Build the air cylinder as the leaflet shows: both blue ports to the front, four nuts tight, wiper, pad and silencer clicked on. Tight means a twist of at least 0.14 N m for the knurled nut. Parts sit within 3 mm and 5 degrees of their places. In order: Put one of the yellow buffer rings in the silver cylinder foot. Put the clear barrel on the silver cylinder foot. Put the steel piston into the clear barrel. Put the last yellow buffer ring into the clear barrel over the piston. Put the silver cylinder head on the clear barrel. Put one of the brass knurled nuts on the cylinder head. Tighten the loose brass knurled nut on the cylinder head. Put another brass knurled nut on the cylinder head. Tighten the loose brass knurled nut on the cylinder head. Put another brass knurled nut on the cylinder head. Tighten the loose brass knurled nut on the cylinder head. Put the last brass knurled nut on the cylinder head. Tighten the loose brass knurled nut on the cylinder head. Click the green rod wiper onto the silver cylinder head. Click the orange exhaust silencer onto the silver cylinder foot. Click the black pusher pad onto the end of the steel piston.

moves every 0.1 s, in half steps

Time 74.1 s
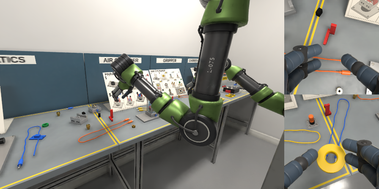C517 R580549457489567574595485528035t500472645i512523646m488525647e655548363 L468554418460581544574499568026t500522645i512479647m488478647e541549339

R508498500501500502500 B508526472
B503513487
R508498498 B500508492
B498516484
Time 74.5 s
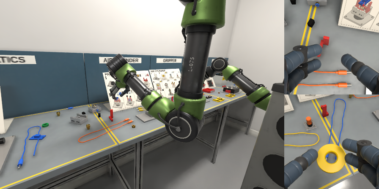C517 R580549458493567574596485522035t500472645i512523646m488525647e648548359 L465554425462580546577500563026t500522645i512479647m488478647e534549341

B497529470
B496542459
B496551450
B496557444
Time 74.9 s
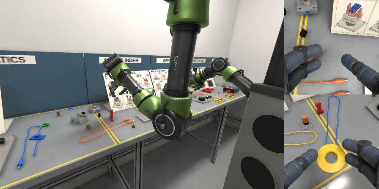C517 R578549453501567574598485511035t500472645i512523646m488525647e635548348 L461554433468580550584500554026t500522645i512479647m488478647e519549343

L499500498 B497558442
B497556445
B497549451
B497540459
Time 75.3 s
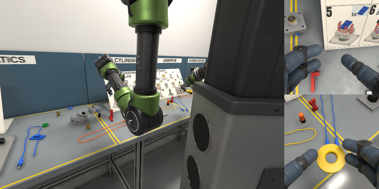C517 R574549447514567573599485495035t500472645i512523646m488525647e613548334 L455554447477580555592500540026t500522645i512479647m488478647e499549348

B497528471
R506500498 B498515485
hold
hold
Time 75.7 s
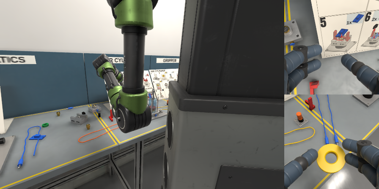C517 R573549445518567572598485489035t500472645i512523646m488525647e606548330 L454554452480580556594500535026t500522645i512479647m488478647e492549351

hold
hold
hold
hold
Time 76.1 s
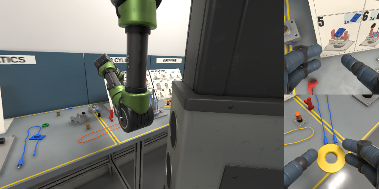C517 R573549445518567572598485490035t500472645i512523646m488525647e606548330 L455554452479580556594500535026t500522645i512479647m488478647e492549351

hold
hold
R499498498 L499498496t500501500i500499500m500499500
R483492498500494500500 L484498486500492500500t500510500i500491500m500491500
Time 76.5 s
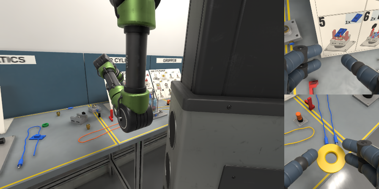C517 R573549445518567572598485489035t500472645i512523646m488525647e606548330 L454554452479580556594500535026t500522645i512478647m488478647e492549351

R461484500500488500500 L459500472502486499500t500518500i500482500m500483500
R432476502500482500500 L432504457502478499500t500524500i500476500m500476500
R408468505498476501500 L408512445501476498500t500523500i500477500m500477500
R391464505498472501500 L391520435501476498500t500515500
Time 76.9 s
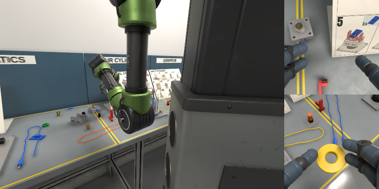C517 R564546446512567573599485497035t500472645i512523646m488525647e605549335 L445555446475580555590499543073t500546646i512456647m488456647e493549349

R381462504498470501500 L383526431501478498500
R376464503498468501500 L379530430502478499500
R374468502498466501500 L379532430500478500500
R373476498498460501500 L376536435500476500500
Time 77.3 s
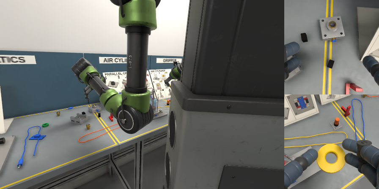C517 R545540447500568574598485514035t500472645i512523646m488525647e599549347 L426560436470580552584497554087t500553646i512448647m488448647e492549351

R374484495498452501500 L377536445499472498500
R379494492498446501500t500504499m500495499 L391538472492472492500
R389502489501444502500t500505499i500499500m500494499 L412536504479472483500
R410508490501450502500 L449528547465480472500
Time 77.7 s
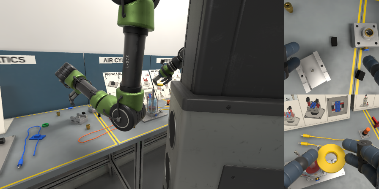C517 R524539447480568570590485540034t500473645i512523646m488525647e592547356 L408566430466583544576496565087t500553646i512448647m488448647e485549355

R433510490501458502500t500506499i500498499m500493498 L486520583457488464500
R461508492501472502500i500498499m500492498 L518512611457494464500
Rt500503500i500500499m500493499 L540510622462496467500
Rt500501500i500502501m500495499 L546510622464496468500
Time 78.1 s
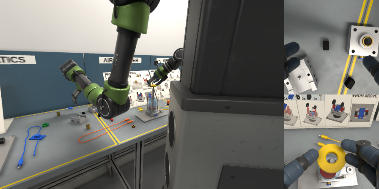C517 R515541446467568566582485556033t500473645i512521645m488525647e590547359 L407570445481596522571498570087t500553646i512448647m488448647e469544369

L543512611464496468500
L529512581467498472500
Rt500503499 L516510550473498476500
L506506521483500484500
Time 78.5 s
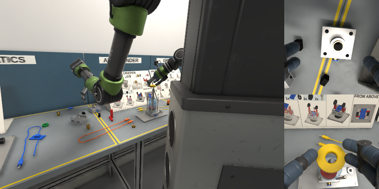C517 R515541446466568565581486557035t500472646i512523646m488525647e590547359 L413573460497600503570500572087t500553646i512448647m488448647e460537384

hold
hold
hold
hold
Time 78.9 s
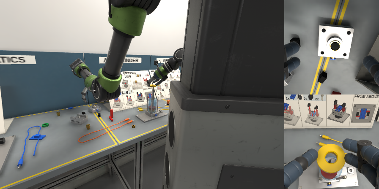C517 R515540445466568565581486557035t500472645i512523646m488525647e590547359 L413573460501600499570500572087t500553646i512448647m488448647e459536387

hold
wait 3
L504498499
hold
hold
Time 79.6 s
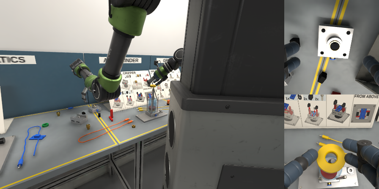C517 R515541446466568565581486557035t500472645i512523646m488525647e590547359 L413573461501600500570500572087t500553646i512448647m488448647e459536387

hold
hold
R506504498
R510510499502502501500
R510524499
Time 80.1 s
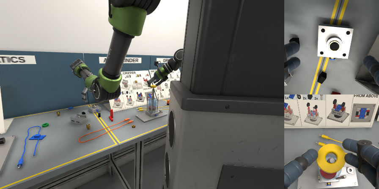C517 R516542446466567566581486556035t500472645i512523646m488525647e590547358 L413573461501600499570500572087t500553646i512448647m488448647e459536387

R508538498
R504552499
R503560497
R501558498 L501498498
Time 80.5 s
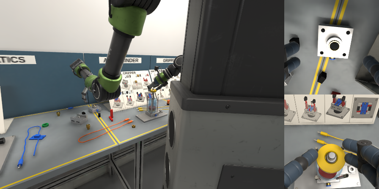C517 R516550446467567566582485556035t500472645i512523646m488525647e593548355 L414573461501600499570500572087t500553646i512448647m488448647e459536387

R503554497
R501544498
R501534498
hold
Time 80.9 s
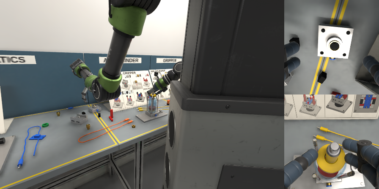C517 R516557446467567566582486556035t500472645i512523646m488525647e595548352 L413573461501600500570500572087t500553646i512448647m488448647e459536386

R501510498
hold
hold
hold
Rt500502500m500496499
